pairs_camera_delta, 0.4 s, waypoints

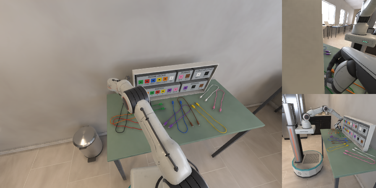R 19 89 959, 53 43 73, 54 49 -68, 0, tips 24 55 154, 28 75 156, 9 62 98, -14 58 87, -30 57 79. Base. Camera 801, 0 -72 -70

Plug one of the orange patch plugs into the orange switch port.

position x=+3 y=+23 z=+21 rotation rx=+1.3 ry=-1.4 rz=+2.1 grip=+8 thumb thumb_x=+0 thumb_y=-9 thumb_z=+0 index index_x=-3 index_y=+12 index_z=+1 middle middle_x=-1 middle_y=+0 middle_z=+7 ring ring_x=+0 ring_y=-1 ring_z=+5 little little_x=+0 little_y=+0 little_z=+3 | base forward=+0 left=+0 turn_left=+0.0
